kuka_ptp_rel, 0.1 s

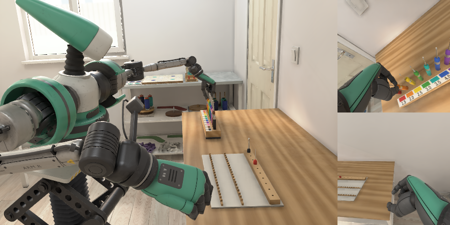R joints -32 87 51 98 117 -57 14, 511 -390 210, 2 60 -80, 100 -3 0, 13, tips 15 27 124, 15 67 126, 6 44 74, -10 41 66, -21 39 60. L joints 96 93 -83 56 105 -62 -29, 416 738 131, -5 -1 -100, -98 -21 5, 0, tips 15 -38 124, 17 -54 125, 6 -44 70, -10 -40 62, -21 -40 56. Torso joints 200. Base. Camera 603 -880 522, -24 93 -28, 97 24 -5

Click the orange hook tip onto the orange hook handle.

R: PTP_REL {A1 -0.01, A2 -0.09, A3 -0.02, A4 -0.12, A5 0.11, A6 -0.05, A7 -0.21}
L: PTP_REL {A1 0.03, A2 1.20, A3 0.12, A4 2.08, A5 -0.04, A6 0.73, A7 0.80}
